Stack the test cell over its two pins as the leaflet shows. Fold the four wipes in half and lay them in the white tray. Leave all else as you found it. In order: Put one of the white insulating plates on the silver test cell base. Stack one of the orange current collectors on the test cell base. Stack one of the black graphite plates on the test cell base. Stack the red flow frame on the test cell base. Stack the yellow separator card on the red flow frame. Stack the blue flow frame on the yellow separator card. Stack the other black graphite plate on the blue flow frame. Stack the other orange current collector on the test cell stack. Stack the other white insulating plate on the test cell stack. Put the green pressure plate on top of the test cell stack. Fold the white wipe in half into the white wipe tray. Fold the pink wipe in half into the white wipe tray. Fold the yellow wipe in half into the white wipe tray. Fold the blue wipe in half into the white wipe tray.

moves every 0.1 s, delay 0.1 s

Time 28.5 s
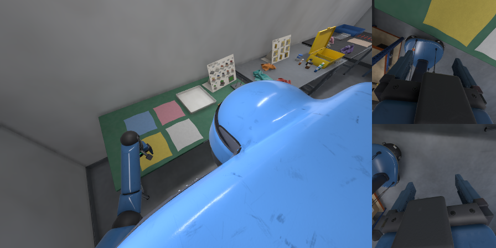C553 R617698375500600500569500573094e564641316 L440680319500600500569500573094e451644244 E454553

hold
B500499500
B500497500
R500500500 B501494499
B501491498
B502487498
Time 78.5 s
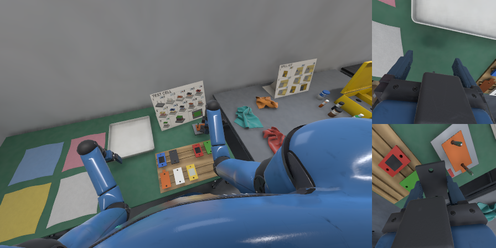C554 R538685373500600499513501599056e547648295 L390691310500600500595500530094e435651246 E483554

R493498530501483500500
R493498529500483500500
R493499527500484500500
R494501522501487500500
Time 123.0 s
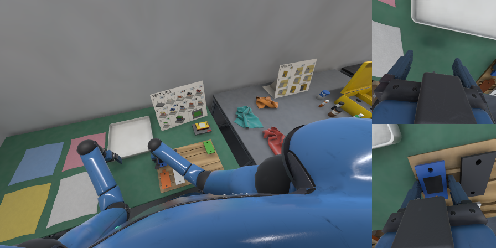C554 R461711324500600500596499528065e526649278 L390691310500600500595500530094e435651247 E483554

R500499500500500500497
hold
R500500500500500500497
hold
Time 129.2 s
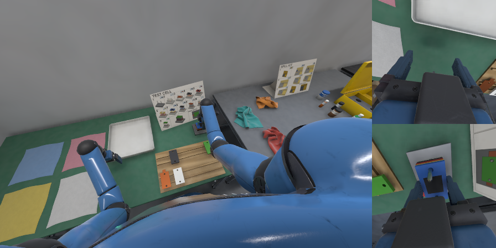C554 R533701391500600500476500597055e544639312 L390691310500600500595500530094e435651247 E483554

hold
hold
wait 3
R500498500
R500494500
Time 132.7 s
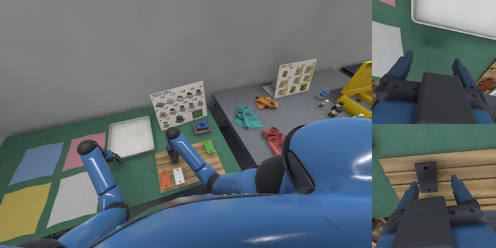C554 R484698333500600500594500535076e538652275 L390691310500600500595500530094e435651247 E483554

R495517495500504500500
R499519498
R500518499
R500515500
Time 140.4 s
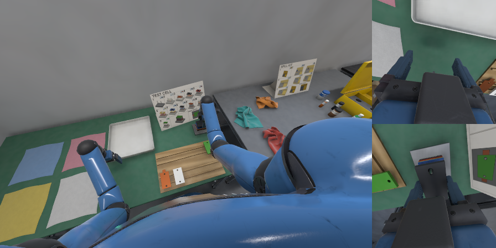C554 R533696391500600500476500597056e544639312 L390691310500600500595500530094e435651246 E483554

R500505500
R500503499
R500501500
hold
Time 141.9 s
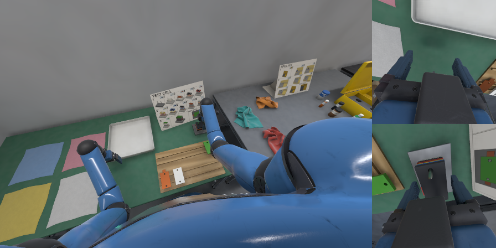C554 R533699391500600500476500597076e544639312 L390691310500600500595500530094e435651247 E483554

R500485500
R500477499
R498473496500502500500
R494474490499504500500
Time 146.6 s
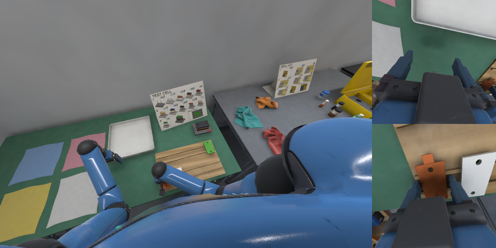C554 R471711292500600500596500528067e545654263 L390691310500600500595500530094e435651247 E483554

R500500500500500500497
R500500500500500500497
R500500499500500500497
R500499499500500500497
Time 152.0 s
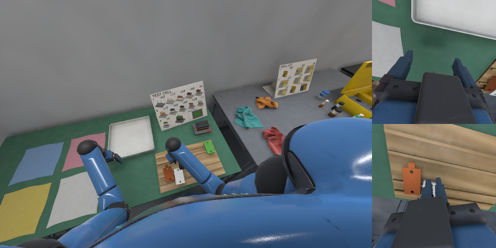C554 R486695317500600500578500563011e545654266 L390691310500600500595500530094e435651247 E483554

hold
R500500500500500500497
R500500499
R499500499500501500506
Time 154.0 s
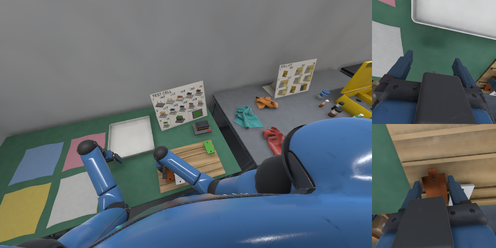C554 R472709309502600495593500537063e538653269 L390691310500600500595500530094e435651247 E483554

R500507500
R500506500
R500504500
R500502500
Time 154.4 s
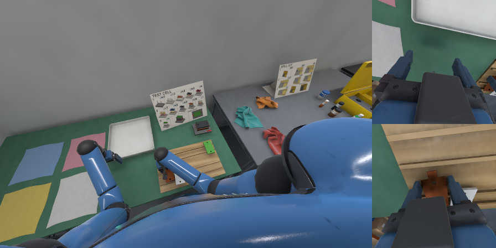C554 R471712309502600495593500537063e538653269 L390691310500600500595500530094e435651247 E483554

hold
hold
R500500499500500500497
hold
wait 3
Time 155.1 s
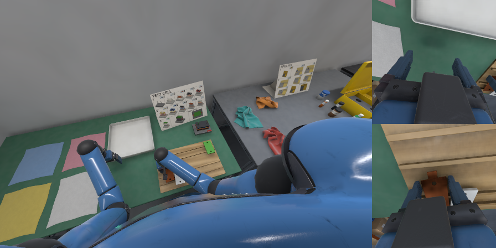C554 R471712309502600496593500537063e538653269 L390691310500600500595500530094e435651247 E483554

R501500500500500500497
hold
R500500500500500500497
hold
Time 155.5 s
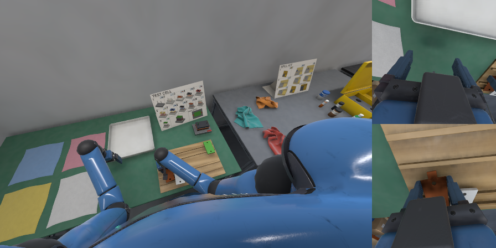C554 R472712309502600496593500537057e538653269 L390691310500600500595500530094e435651247 E483554

R500500500500500500497
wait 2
R500499500
R500498500
R500494500
R500491500
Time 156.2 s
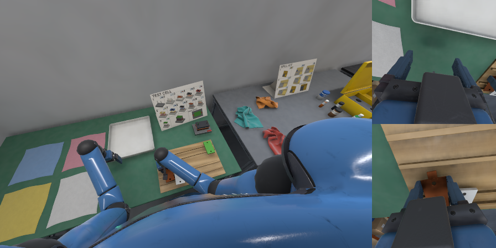C554 R472712309502600496593500537056e538653269 L390691310500600500595500530094e435651246 E483554

R500489500
R500488500
R500488500
R500490500
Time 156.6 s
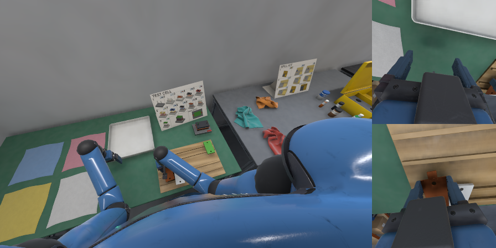C554 R472707309502600496593500537056e538653269 L390691310500600500595500530094e435651247 E483554

R500493500
hold
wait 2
R500499500
R501498500
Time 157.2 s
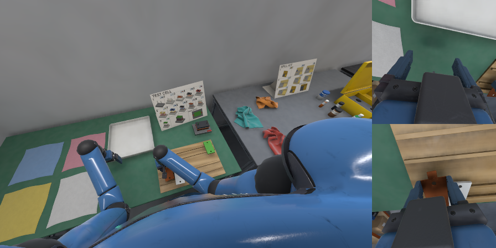C554 R472705309502600496593500537056e538653269 L390691310500600500595500530094e435651247 E483554

R503497503499498500500
R505496506500496500500
R508493511500494501500
R512490515500492501500
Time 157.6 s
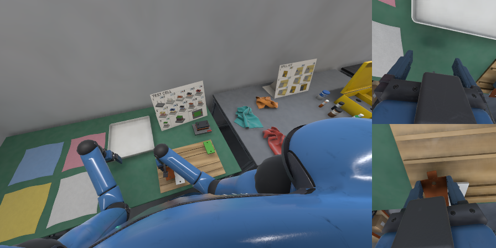C554 R473704310502600496592500540056e538653269 L390691310500600500595500530094e435651247 E483554

R514488517501491500500
R514488518501491500500
R514488519501490501500
R515488519500489501500
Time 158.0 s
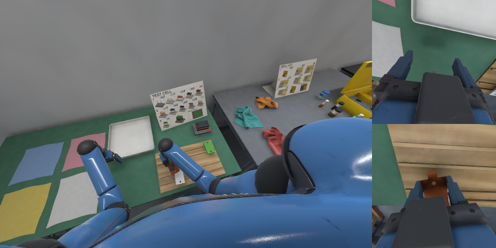C554 R478699317501600496586501551056e539653270 L390691310500600500595500530094e435651247 E483554

R515488519500490500500
R515489519501490500500
R515490520501489501500
R515491521501489501500
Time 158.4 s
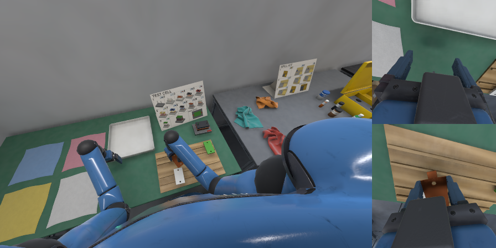C554 R485695326500600497576502564056e540653272 L390691310500600500595500530094e435651246 E483554

R515492521501489500500
R515493520501489500500
R515493520501489501500
R516493521501489501500
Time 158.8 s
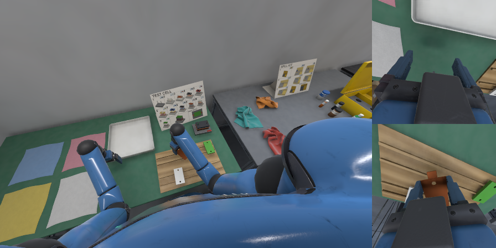C554 R491691335499600498564502577056e539652276 L390691310500600500595500530094e435651247 E483554

R516493521501488500500
R515494521500488500500
R515494521500489501500
R515493521501489501500
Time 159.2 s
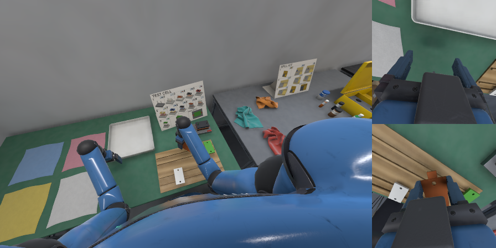C554 R498689345498600498549502587056e539652280 L390691310500600500595500530094e435651247 E483554

R516493521501489500500
R516493521501489500500
R515494521501489501500
R514496521501489501500
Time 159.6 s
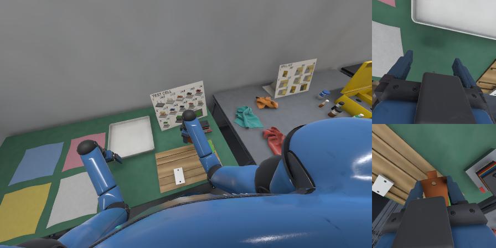C554 R505686354497600499533502594056e539650286 L390691310500600500595500530094e435651247 E483554

R515497522501489501500
R515498522501489500500
R514498523501489500500
R513499523501489501500
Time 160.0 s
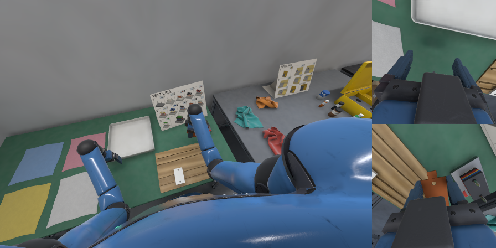C554 R511685364495600499517502599056e540648292 L390691310500600500595500530094e435651246 E483554

R514499522501489501500
R514499522501489500500
R514499523501489500500
R514499523501490501500
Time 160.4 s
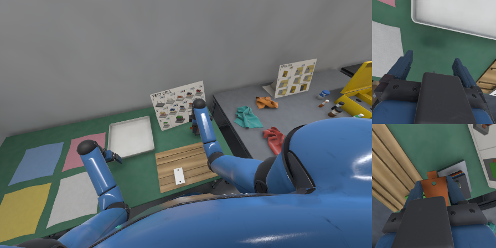C554 R517685374494600499499501600056e540645300 L390691310500600500595500530094e435651246 E483554

R513499522501490501500
R513499521501490501500
R511500518500491500500
R509502514500493500500
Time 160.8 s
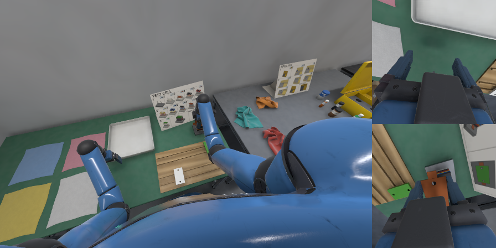C554 R522685384493600499484500599056e542641308 L390691310500600500595500530094e435651246 E483554

R506503509501496500500
R503504505501498500500
R501504502
R500503500
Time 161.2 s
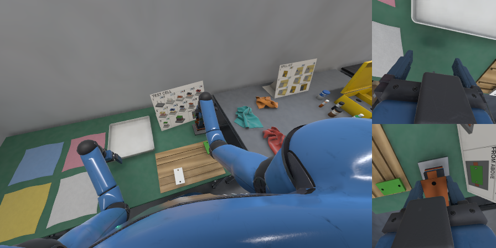C554 R525687389492600498476500597056e542639312 L390691310500600500595500530094e435651246 E483554

hold
hold
hold
R500500500
R501501500
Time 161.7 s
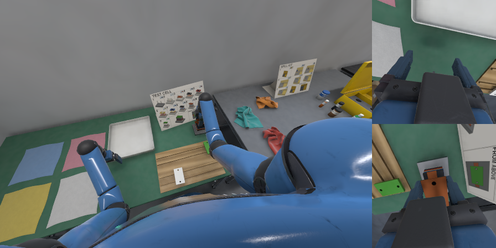C554 R525688389493600499476500597056e542639312 L390691310500600500595500530094e435651246 E483554

R501502499
R500504499
R500506500
R500508500
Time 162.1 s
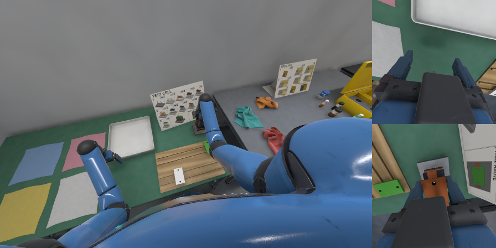C554 R525690389493600498476500597056e542639311 L390691310500600500595500530094e435651246 E483554

R500510500
R500511499
R500509500
R500506500
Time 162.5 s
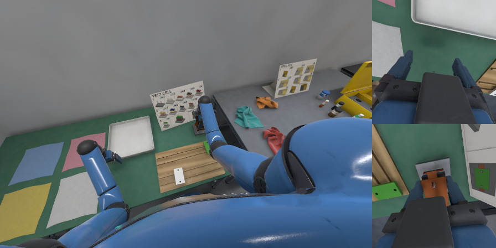C554 R525694389493600498476500597056e543639311 L390691310500600500595500530094e435651246 E483554

hold
R500500499
R500500500
hold
hold
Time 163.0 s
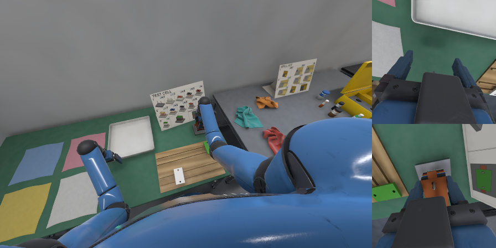C554 R525696389493600499476500597056e543639311 L390691310500600500595500530094e435651247 E483554

R501500500500500500518
hold
hold
hold
hold
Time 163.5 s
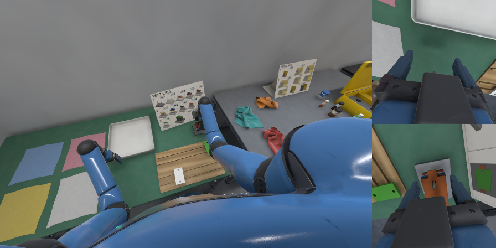C554 R525696389492600499476500597074e543639311 L390691310500600500595500530094e435651247 E483554

hold
R499497499
R499494499
R500486499
R500478498
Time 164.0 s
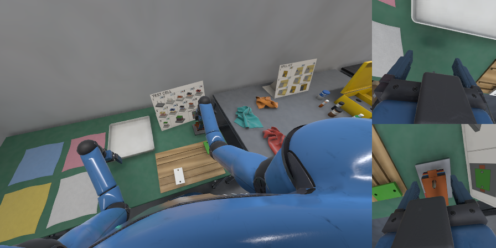C554 R525694389493600498476500597074e543639311 L390691310500600500595500530094e435651247 E483554

R498477493500504499500
R494482485500508499500
R491491475499512498500
R489498469499515497500
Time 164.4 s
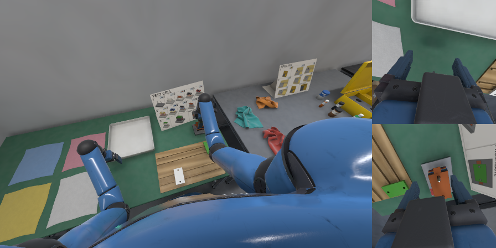C554 R524685384494600500484500599074e542641308 L390691310500600500595500530094e435651246 E483554

R487500466499516497500
R487501465500517497500
R487502465500517498500
R487502466499517498500
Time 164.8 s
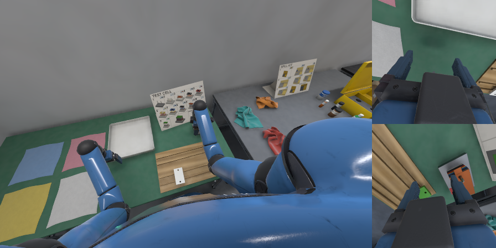C554 R518686369498600501510500600074e541647297 L390691310500600500595500530094e435651247 E483554

R487503466499517498500
R487505465499517499500
R487507465499517500500
R486507465499517501500
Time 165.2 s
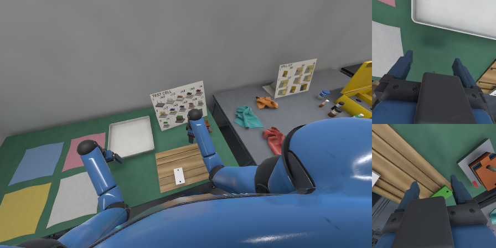C554 R513687354501600500535500594074e541651285 L390691310500600500595500530094e435651247 E483554

R486507465500517501500
R487507465500518500500
R487507465499518500500
R486507466499517501500
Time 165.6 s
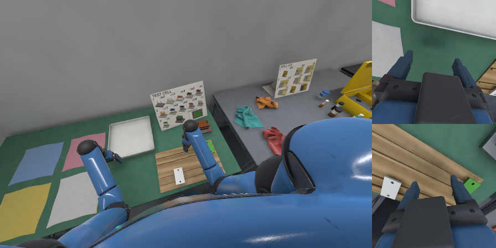C554 R507690339501600500559500581074e544653273 L390691310500600500595500530094e435651247 E483554

R486508466500517501500
R487508465500517500500
R487507465499517500500
R486507465499517501500
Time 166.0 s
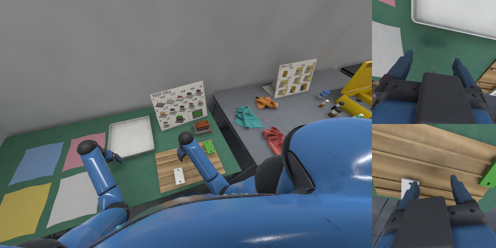C554 R501694323501600500578499563074e549654264 L390691310500600500595500530094e435651247 E483554

R486507465499517501500
R487507466499518500500
R487507466500517500500
R487508468500516501500
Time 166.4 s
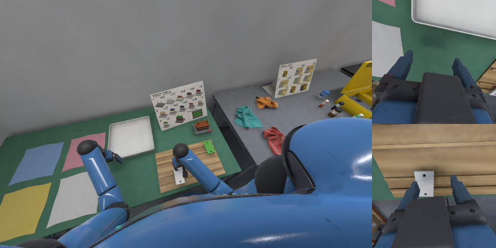C554 R495697308500600500592500540074e554654258 L390691310500600500595500530094e435651247 E483554

R490511475499513501500
R494514484499508500500
R497517492
R499518498500501501500
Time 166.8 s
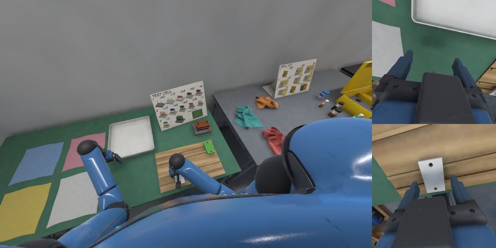C554 R492702298500600500597500524074e558654256 L390691310500600500595500530094e435651247 E483554

R500517500
R500515500
R500510500
R500504500500500500500
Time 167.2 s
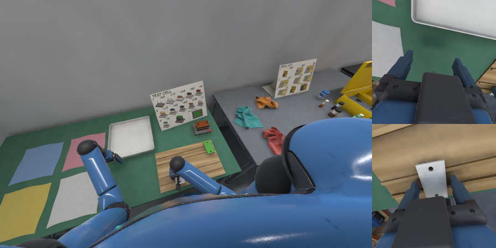C554 R492710298500600500597500524074e559654256 L390691310500600500595500530094e435651247 E483554

hold
R500500500
hold
hold
R500500500500500500497
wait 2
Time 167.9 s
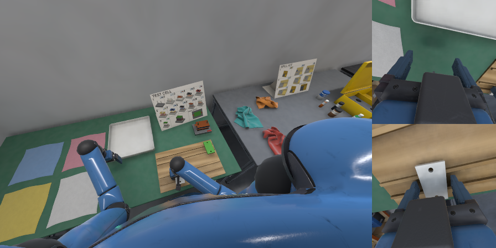C554 R492710298500600500597500524074e559654256 L390691310500600500595500530094e435651247 E483554

R500499500500500500497
hold
R500500500500500500497
hold
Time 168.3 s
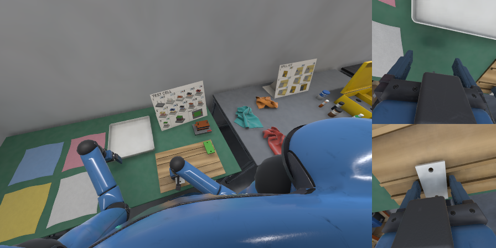C554 R492710298500600500597500524065e559654256 L390691310500600500595500530094e435651247 E483554

R500500500500500500497
hold
R500499499500500500497
hold
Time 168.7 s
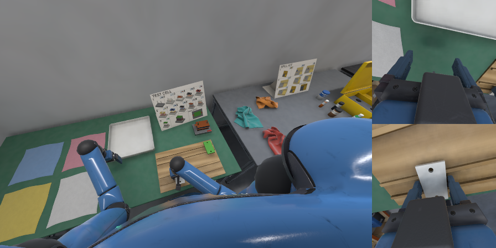C554 R492710298500600500597500524059e559654256 L390691310500600500595500530094e435651247 E483554

R500500500500500500497
hold
R500500500500500500497
hold
R500500500500500500497
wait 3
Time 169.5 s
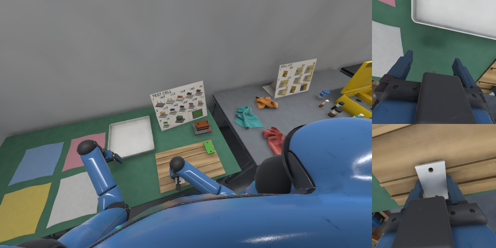C554 R492710298500600500597500524056e559654256 L390691310500600500595500530094e435651247 E483554

R500499500
R500496500
R500493500
R500489500
R500486500
